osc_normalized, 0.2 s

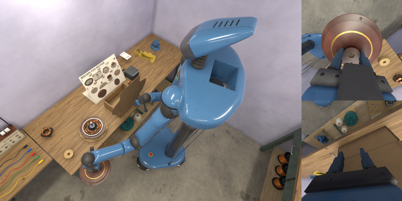R 354 -9 153, 37 -23 -90, 54 84 0, 50. L 400 599 165, 0 0 -100, 95 31 0, 51. Base. Camera 86 735 1380, 12 -55 -83, -92 -37 11

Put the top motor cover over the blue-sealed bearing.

[0.000, 0.000, 0.000, 0.000, 0.000, 0.000, -0.06, 0.000, 0.000, 0.000, 0.000, 0.000, 0.000, 0.13, 0.053, -0.196, 0.131]
